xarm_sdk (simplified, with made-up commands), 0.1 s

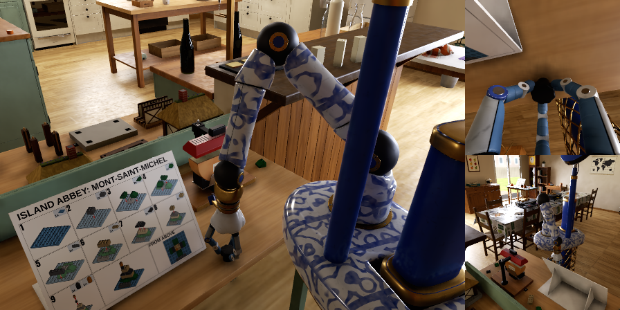R 174 320 814, -1 0 -100, -33 -95 0, 32, tips 0 -22 146, 21 12 146, -22 13 146. Base. Camera -546 583 1573, 81 -30 -51, -34 -94 2
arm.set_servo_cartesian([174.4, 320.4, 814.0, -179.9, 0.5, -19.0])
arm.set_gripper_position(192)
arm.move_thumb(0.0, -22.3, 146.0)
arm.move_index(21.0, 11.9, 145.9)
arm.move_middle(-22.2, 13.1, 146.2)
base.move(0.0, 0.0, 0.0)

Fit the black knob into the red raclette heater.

arm.set_servo_cartesian([175.4, 320.6, 839.8, -179.9, 0.5, -19.0])
arm.set_gripper_position(104)
arm.move_thumb(0.0, -0.8, 135.5)
arm.move_index(-4.7, -2.9, 130.3)
arm.move_middle(4.7, -3.1, 130.4)
base.move(0.1, 0.0, 0.0)
